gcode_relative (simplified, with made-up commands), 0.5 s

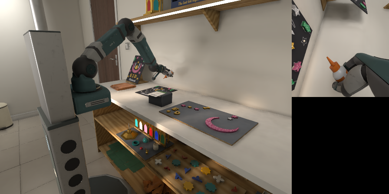R 802 87 135, 74 -39 -55, 60 74 30, 7, tips 15 34 123, 20 55 124, 4 55 124. Base. Camera -206 -765 379, 61 72 -32, 76 -65 -2

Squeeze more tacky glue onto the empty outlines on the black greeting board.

G91 G1 X-32.2 Y-95.0 Z-12.9 A35.1 B6.6 C-17.0 S0.1
